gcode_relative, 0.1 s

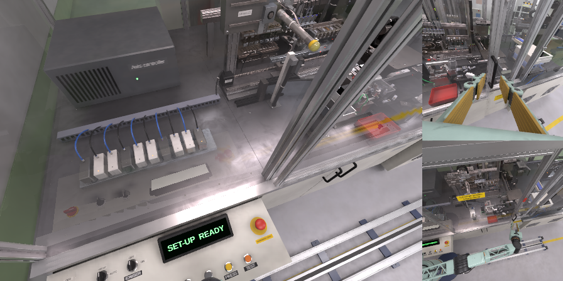R 1212 288 365, 39 75 -53, 89 -46 0, 45. Base. Camera 4 276 760, 19 52 -83, 94 -35 0

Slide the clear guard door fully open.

G91 G1 X6.0 Y9.2 Z-6.6 A0.0 B0.0 C-0.6 S40.4
